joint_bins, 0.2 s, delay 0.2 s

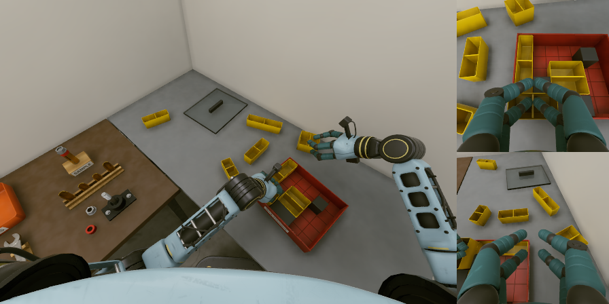R joints -3 41 6 111 69 -66 55, 504 -275 182, 54 50 -67, 68 -73 0, 16, tips 19 -16 131, 19 16 131, -19 16 131, -19 -17 131. L joints 2 -1 -51 106 -1 -69 93, 382 -129 99, 43 -47 -77, -74 -67 0, 0, tips 19 9 129, 19 -6 129, -19 -8 131, -19 8 131. Torso joints 844. Base. Head 3 56. Camera 124 1 673, 56 3 -83, 5 -100 0

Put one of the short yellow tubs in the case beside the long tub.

128 128 128 128 128 128 128 37 128 128 128 128 128 128 128 128 128 128 128 128 127 129 128 120 128 137 128 1 128 121 124 128 138 121 128 137 121 128 119 121 128 128 128 128 128 128
